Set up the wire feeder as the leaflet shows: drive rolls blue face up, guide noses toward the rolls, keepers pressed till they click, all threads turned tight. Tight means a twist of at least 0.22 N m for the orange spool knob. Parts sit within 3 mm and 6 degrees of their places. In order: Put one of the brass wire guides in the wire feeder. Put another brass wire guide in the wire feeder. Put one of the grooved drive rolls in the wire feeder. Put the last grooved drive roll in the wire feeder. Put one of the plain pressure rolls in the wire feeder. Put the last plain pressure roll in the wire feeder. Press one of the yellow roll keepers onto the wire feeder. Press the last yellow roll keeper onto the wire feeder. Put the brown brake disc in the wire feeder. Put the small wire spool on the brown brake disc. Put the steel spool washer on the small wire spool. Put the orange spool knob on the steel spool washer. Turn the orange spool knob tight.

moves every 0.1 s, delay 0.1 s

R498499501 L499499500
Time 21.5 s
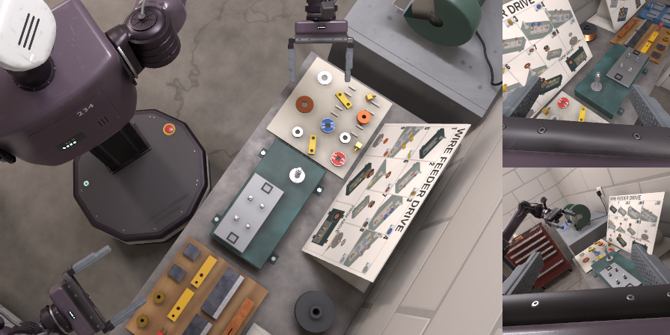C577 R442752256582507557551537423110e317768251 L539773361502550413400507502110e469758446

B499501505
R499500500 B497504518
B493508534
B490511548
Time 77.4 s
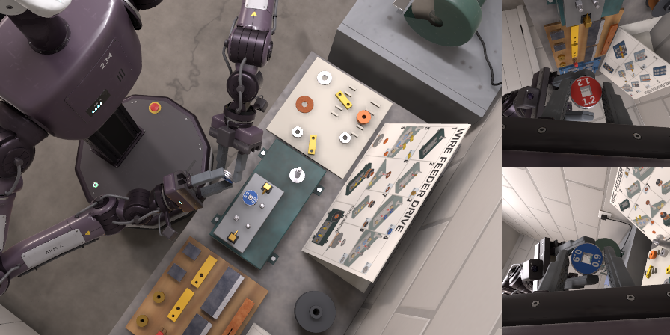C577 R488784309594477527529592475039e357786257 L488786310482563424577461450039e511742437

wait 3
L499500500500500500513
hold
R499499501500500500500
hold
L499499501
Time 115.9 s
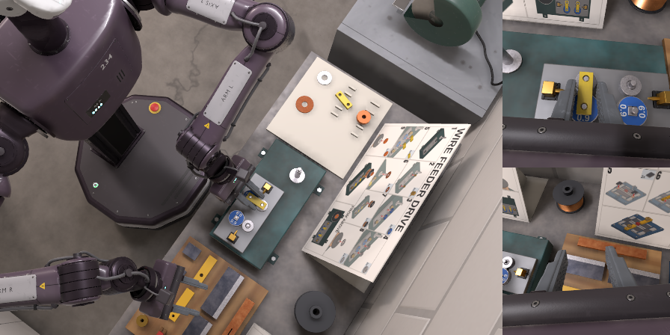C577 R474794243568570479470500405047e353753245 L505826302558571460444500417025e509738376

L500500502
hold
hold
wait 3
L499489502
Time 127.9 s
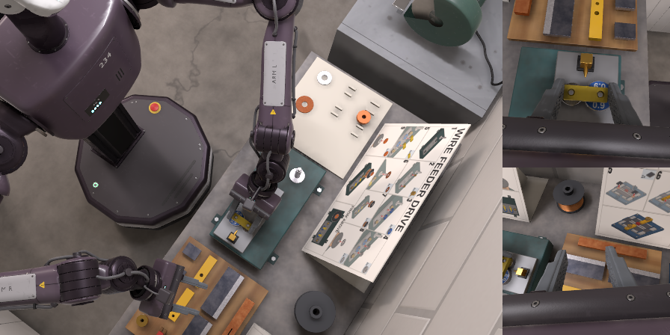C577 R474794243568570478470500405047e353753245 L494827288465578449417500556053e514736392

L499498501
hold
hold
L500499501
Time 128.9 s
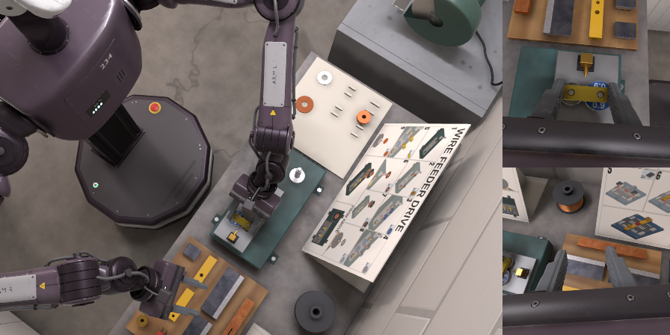C577 R474794243568570479470500405047e353752245 L494827288466579449417500556053e514736392

hold
L499500502500500500500
L499499502
hold
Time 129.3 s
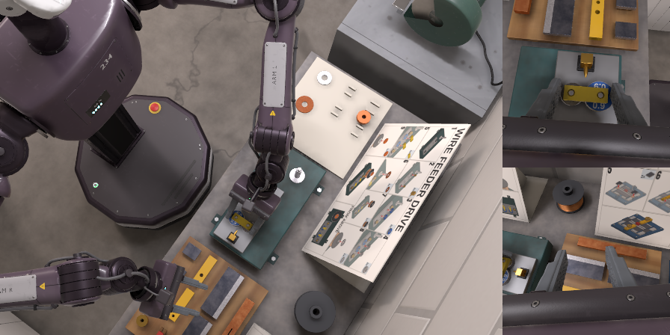C577 R474794243568570479470500405047e353752245 L494827288466579449417500556061e514736392

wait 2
L501491503500498500500
L503483507500496500500
L507484515499490500500
L511490522499485500500
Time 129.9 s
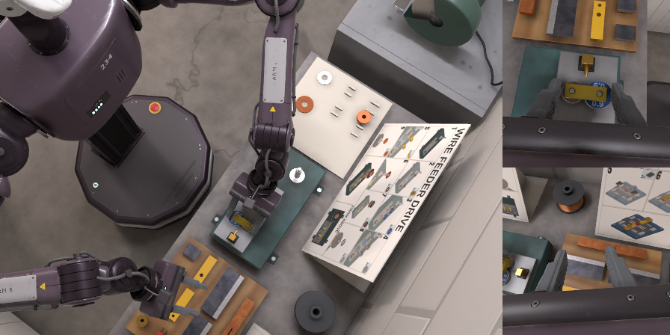C577 R474794243568570479470500405047e353752245 L495824289467579448415500553061e515734395

L514492525499483500500e502497531
L515493525499482500500e500496529
L514493526500481499500
L514493527500481499500
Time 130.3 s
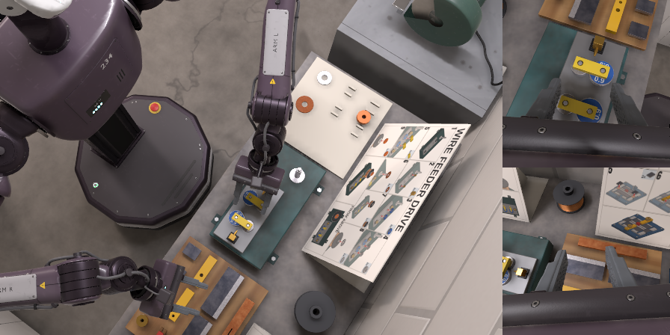C577 R474794243568570479470500405047e353753245 L501820299482578440405501530061e516732409

L515493527499481500500
L515494527499482500500
L515495527500482500500
L515496526500481500500
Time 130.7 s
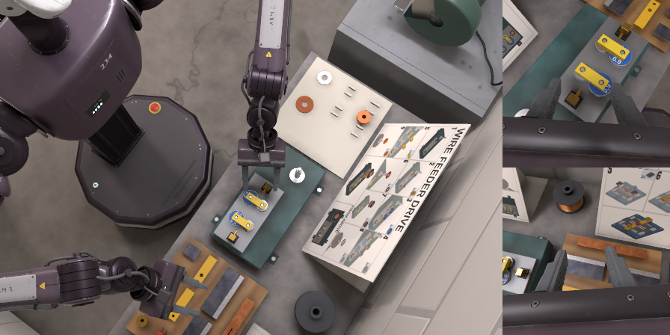C577 R474794243569570479470500405047e353753245 L507817311500578437400501502061e514732424

L514498527499481499500
L514499527499481499500
L514500527500482500500
L514500527500482500500
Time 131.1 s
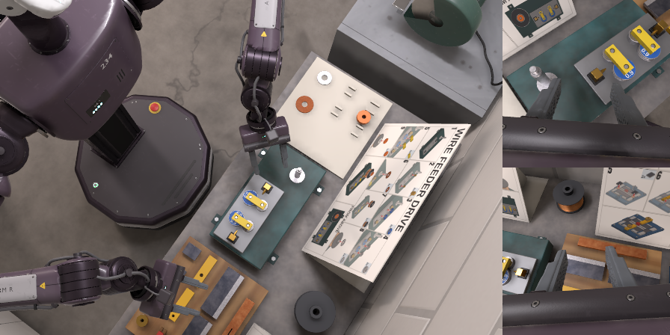C577 R474794243568570479470500405047e353753245 L514816323519577439404502473061e511734435

L514502528499481499500e494511517
L514504528499481499500e494509515
L514505528500481500500
L514505527500481499500
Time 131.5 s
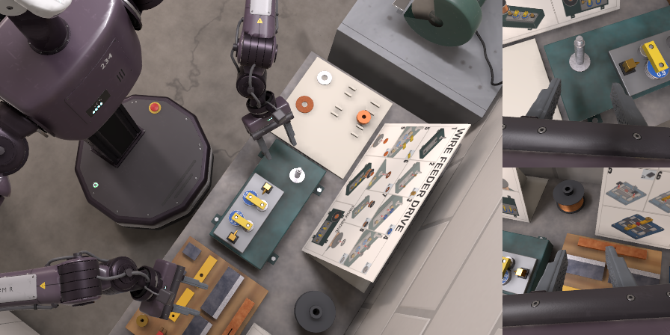C577 R474794243568570479470500405047e353753245 L521817335536576446416502446061e508737443

L513507527500481499500
L513508528499481500500
L513509528499482500500
L513510529500482499500
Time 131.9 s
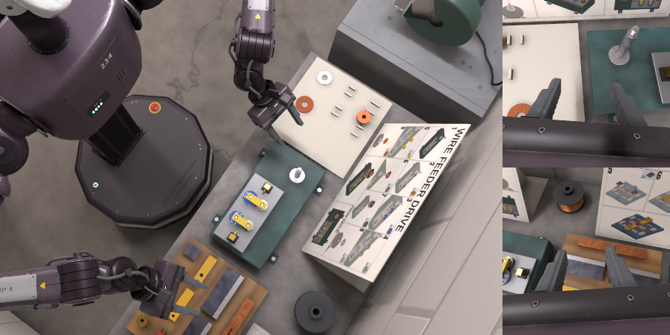C577 R474794243568570479470500405047e353753245 L527820347550576458435501424061e506739447

L512511529500481499500
L512510528499481499500
L512510528500481500500e504501492
L512510528500481500500e507499489
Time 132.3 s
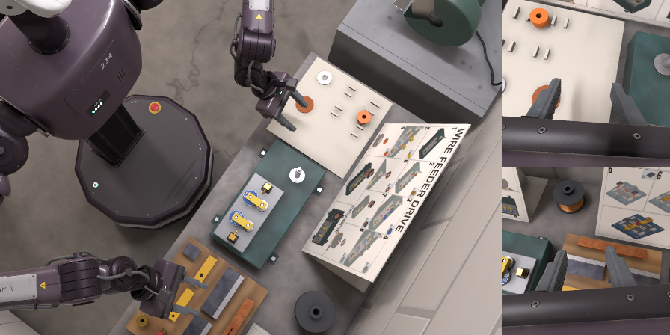C577 R474794243568570479470500405047e353753245 L533825359561575473459501409061e506742448

L512510527500482499500
L510511525500484499500
L506510518500488500500
L504508512500493500500
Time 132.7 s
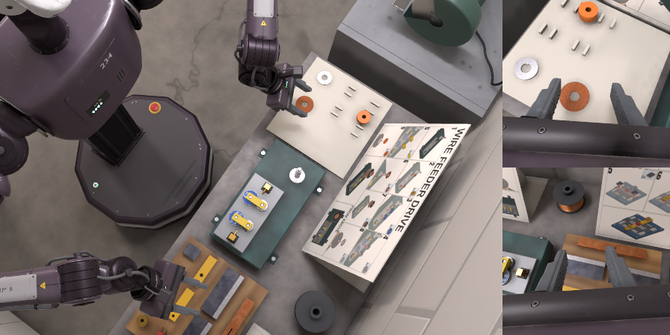C577 R474794243568570479470500405047e353753245 L538830371566575490485500401061e507742445

L502504506500497500500
hold
hold
hold
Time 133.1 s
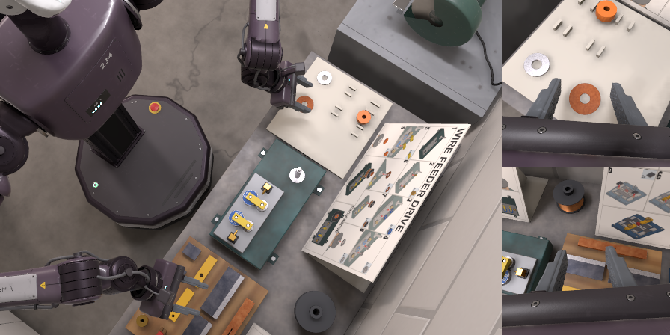C577 R474794243568570479470500405047e353752245 L539832374566575495491500400061e508743444

hold
L499500500
hold
hold
L499499500
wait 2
L500506501
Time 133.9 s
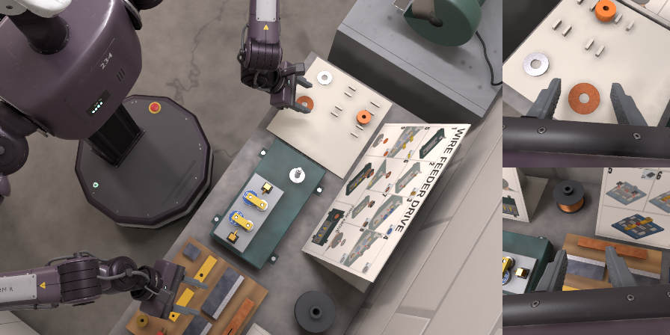C577 R474794243568570479470500405047e353752245 L539832373566575495491500400061e508743444

L500513500
L499516500e502510498
L499517501e501511500
L499515501499500500500
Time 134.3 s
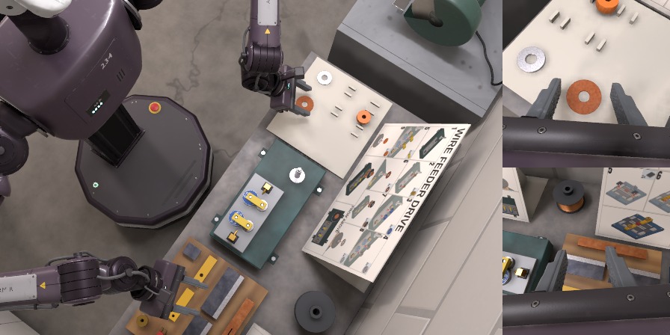C577 R474794243568570479470500405047e353753245 L539839373566575495492500400061e508747443

L499511501
L500505501
L499501501500500500500
L499500500
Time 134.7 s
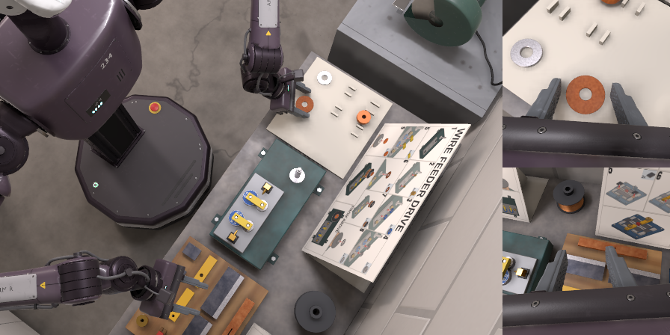C577 R474794243568570479470500405047e353753245 L540842374566575494492500400061e508748443

L499500500500500500476
hold
hold
hold
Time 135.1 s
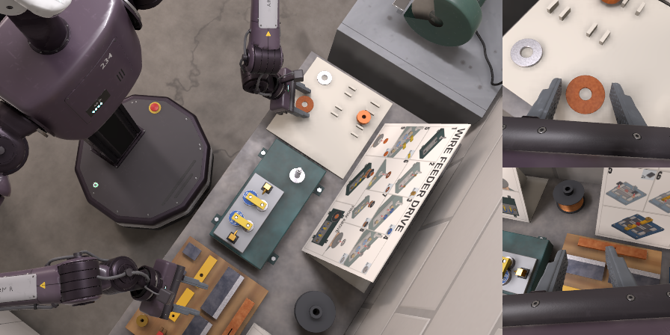C577 R474794243568570479470500405047e353753245 L539842373566575494492500400049e509748443

hold
hold
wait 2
L499491500
L499481498500501500500
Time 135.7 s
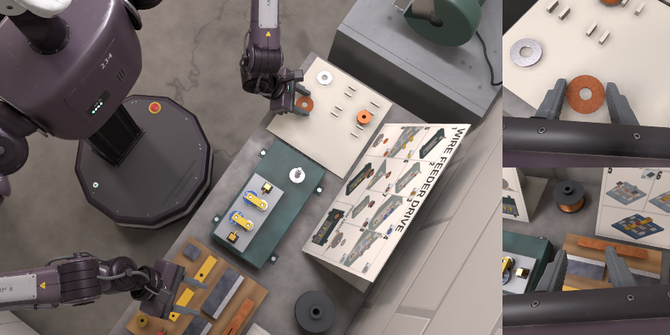C577 R474794243568570479470500405047e353753245 L539841373566575494492500400049e508747443

L499470489500504500500
L497463480500507500500
L496459473500509500500
L496458470500510500500e507483486
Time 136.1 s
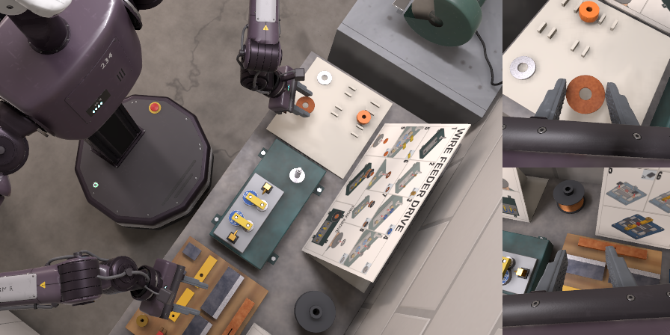C577 R474794243568570478470500405047e353753245 L538828367565575489484499401049e508745443

L496458468500510500500
L495460466500511500500
L494466462500512500500
L493473457500512499500
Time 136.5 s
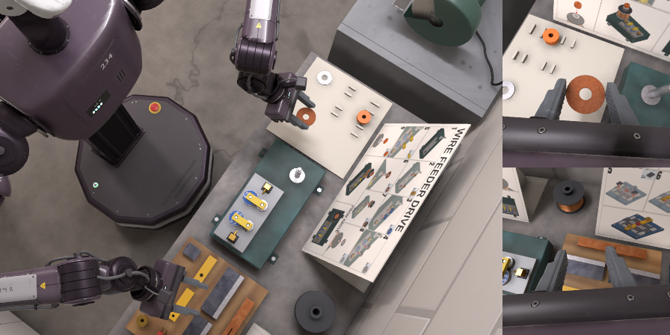C577 R474794243568570479470500405047e353753245 L537811352562575478467500405049e511738437

L493486453500512499500
L492499450500512500500e508494466
L493508454499511500500
L494511461499509500500
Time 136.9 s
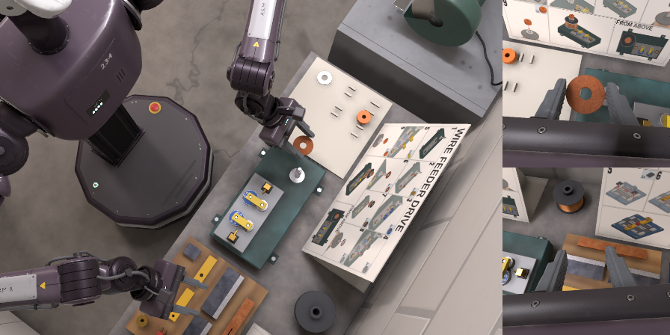C577 R474794243568570478470500405047e353753245 L534806330558575468451500413049e514734423

L495513474499506500500
L497511487499504500500
L499506496
hold
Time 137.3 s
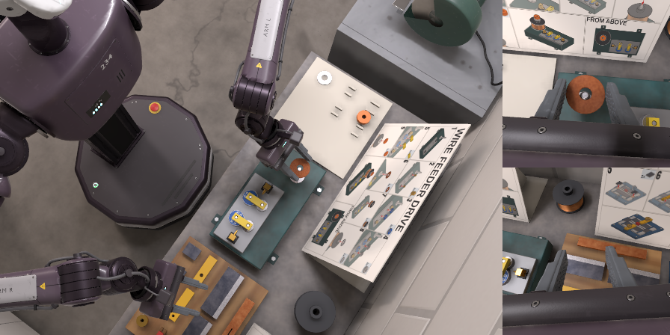C577 R474794243568570479470500405047e353753245 L532812320555575462444500417049e516736415

hold
hold
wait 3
L500499502
hold
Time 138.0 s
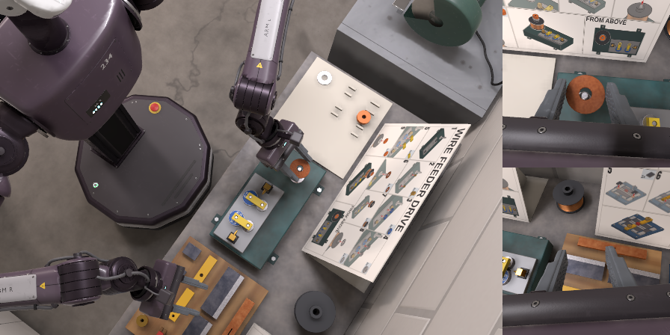C577 R474794243568570479470500405047e353753245 L532812320555575462444500417049e516736415

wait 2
L499500501
hold
L499501501501500500500
L499502501
L499503501
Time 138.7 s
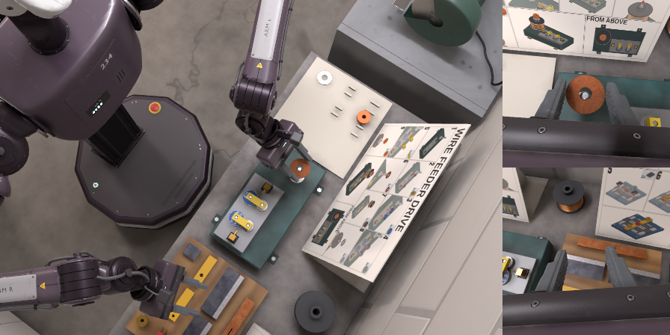C577 R474794243568570479470500405047e353753245 L532812320555575463444500417049e516736414

L499504501
L500504501
L500504501
L499504501
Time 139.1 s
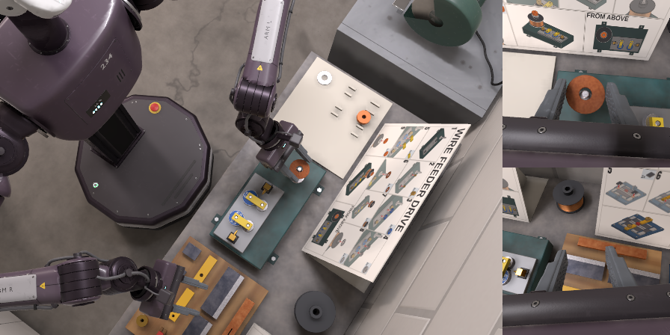C577 R474794243568570479470500405047e353753245 L532814320555575463444500417049e516737414

L499504501
L499504501
L499504501
L499504501
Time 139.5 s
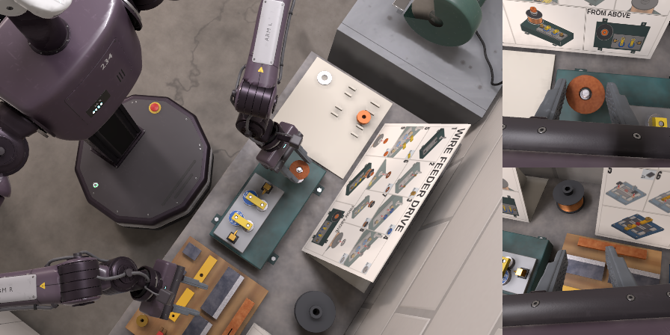C577 R474794243568570479470500405047e353753245 L532816320555575463444500417049e516738414

L499504501
L500503502
hold
L499500501
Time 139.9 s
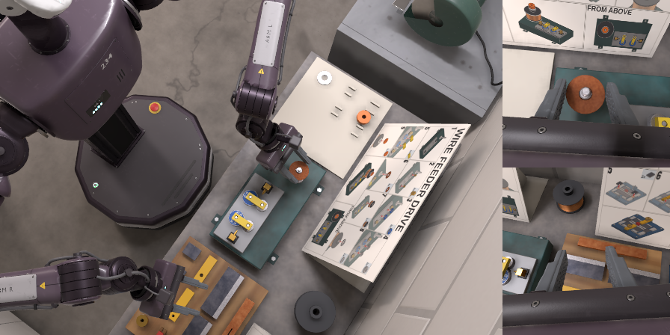C577 R474794243568570479470500405047e353753245 L532818320555575463444500417049e516739414

L499499501
hold
L500504501
L499513501
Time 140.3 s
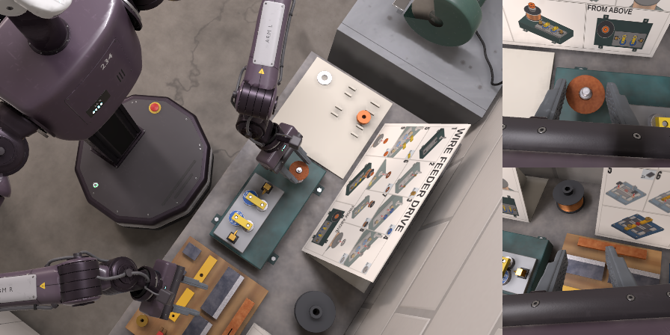C577 R474794243568570479470500405047e353753245 L532818320555575463444500417049e516739414

L499520501
L500522501
L499520501e500508496
L499515501499500499500e500505496
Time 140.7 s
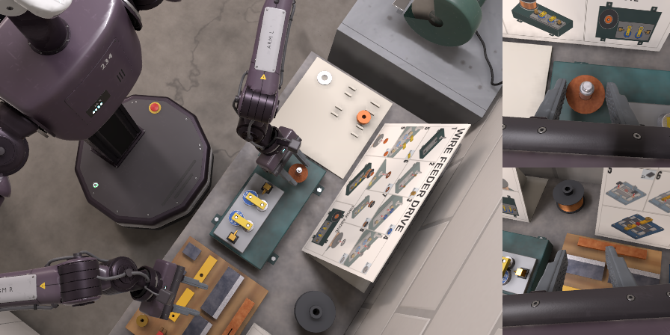C577 R474794243568570479470500405047e353753245 L532826320555575463444500417049e517743413

L500510501e500502496
L500508502e500504499
L499505501e500505499
L499503501e500502498
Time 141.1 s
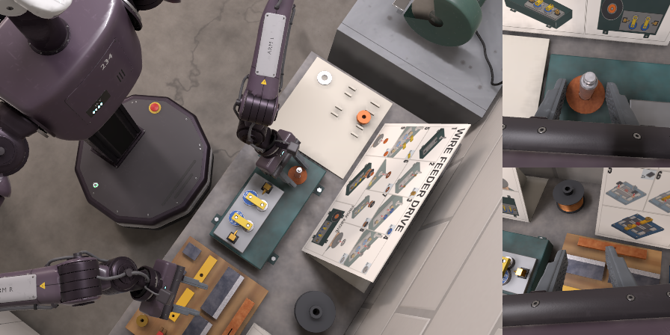C577 R474794243568570479470500405047e353753245 L532832320556574463444500417049e517745412

hold
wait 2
L500499501500500500500
hold
hold
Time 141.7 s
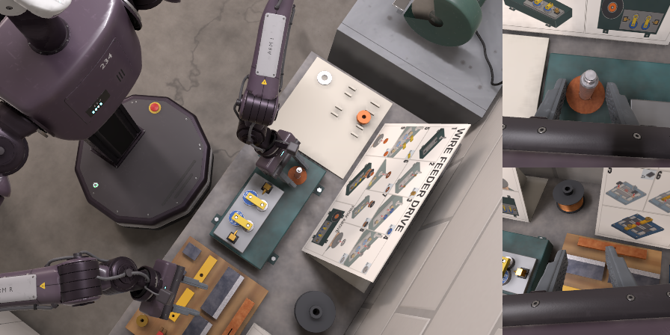C577 R474794243568570479470500405047e353753245 L532832320556574463444500417049e517745412

hold
R508501500 L500500501500500500510
R519504499500501499500 L499498501500500500508
R531507497500502499500 L499491501
R540509496499502499500 L500480502
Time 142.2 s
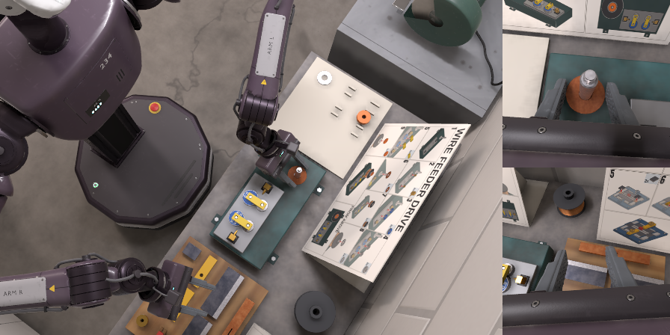C577 R480796242569569478469500405047e357755244 L532832320556574463444500417055e517745412

R546511496499503499500 L501467504
R548512497499503498497 L502455506500499500500
R548514497499503498500 L503450509500498500500e497478510
R547515495499503498500 L505448512500498499500e496476512
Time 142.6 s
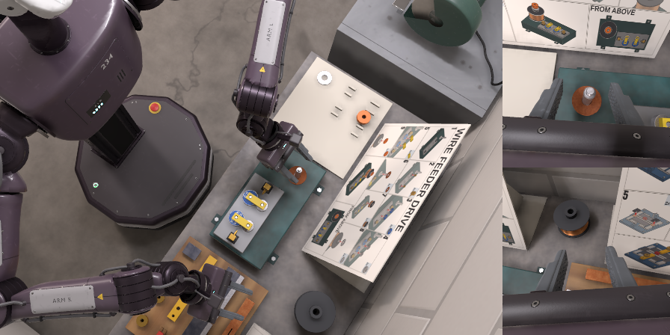C577 R501801240569568475466500406047e376763243 L533816322556574463445500417057e516740415

R546517495499503498500 L507447513500498499500e495478513
R546520495499503498500 L507447514500497499500e494479515
R545522495499503498500 L508447515500497499500e493480515
R544522495499503498500 L509449517500498499500e490475517
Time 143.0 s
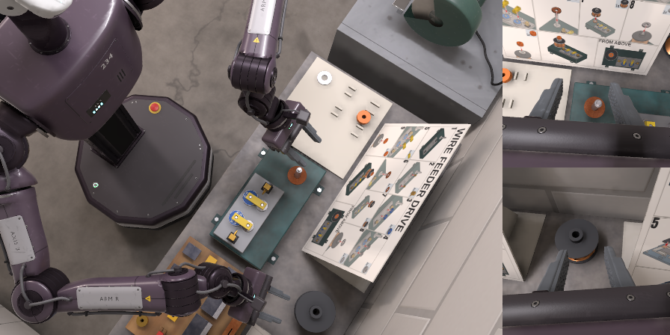C577 R522810237569567471462500408044e395769247 L536793327558573464447500415057e514730422

R541521496499503498500 L512452523499497499500e485471523
R536518496499502498500 L515458529499497499500e486484528
R525515497 L519471537500497499500
R514511498499501499500 L523485544500497499500
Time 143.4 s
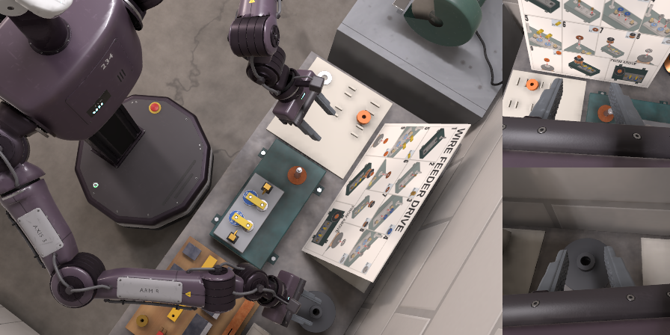C577 R540820235569565469459500409044e414771256 L544773341561572466451500413057e507721437

R505506499 L524500545499497499500
R500501500 L523514544499498499500
L520527538500498498500
L516534531500497498500
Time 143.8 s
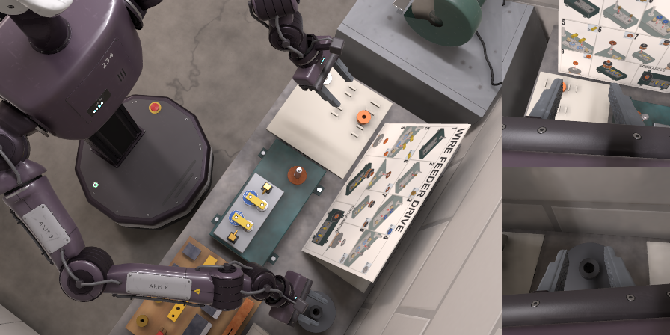C577 R542822235569565468458499409044e416772257 L554776358563571467454500411057e502730452

L512534524
L509530517
L504524509500499499500
L500518504
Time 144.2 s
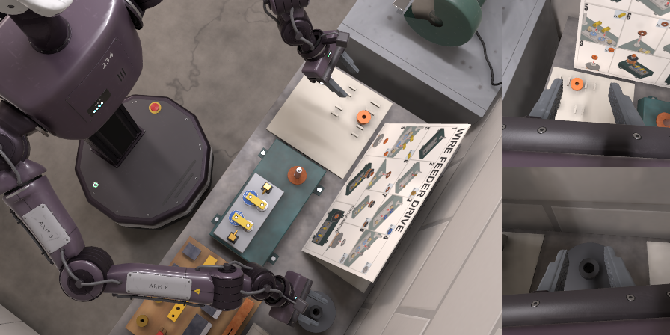C577 R542822235569565468458499409044e416772257 L559791367564570469456500410057e495740461

L498509501
hold
hold
hold
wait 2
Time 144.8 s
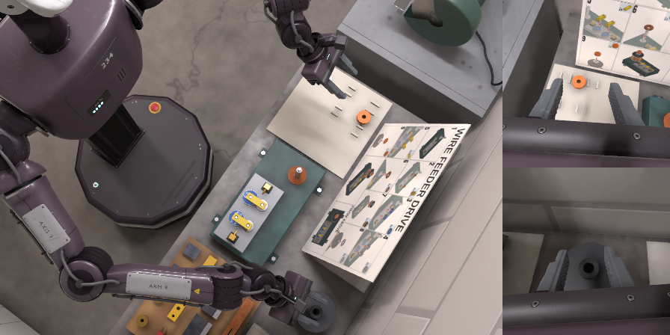C577 R542822235569564468458499409044e416772257 L559795368565570469457501410057e494741462

L498498498
hold
hold
hold
R498506500
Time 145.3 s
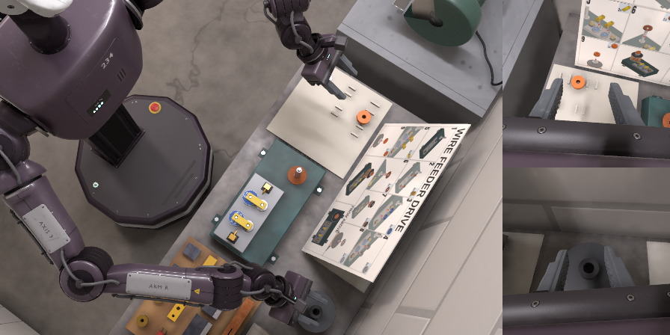C577 R542822235569564468458499409044e416772257 L559794368565570469457501410057e495741462

R498514499501501500500
R498518499
R498517500
R498515500
